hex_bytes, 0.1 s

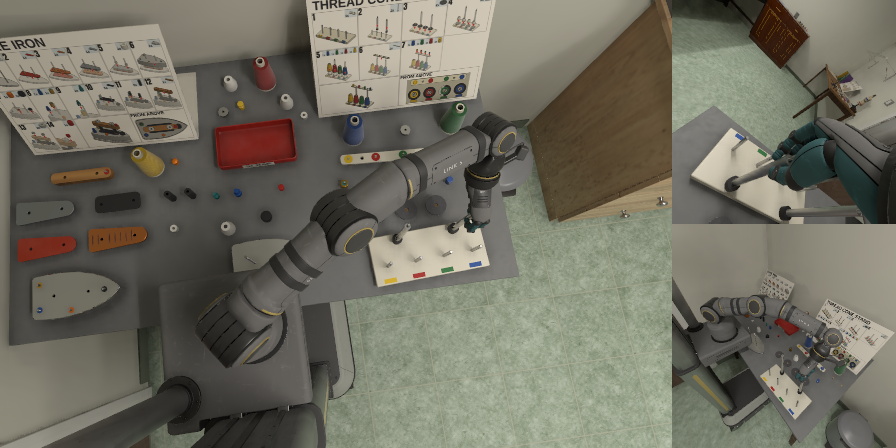R 291 923 203, 1 100 0, 0 0 -100, 6, tips 11 29 104, 19 48 104, 3 49 104. Base. Camera 1095, 0 98 20, 100 0 0

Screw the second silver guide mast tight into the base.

7FC8067FC800800800E3B7FA7E38048008008007FE8187FE800800800
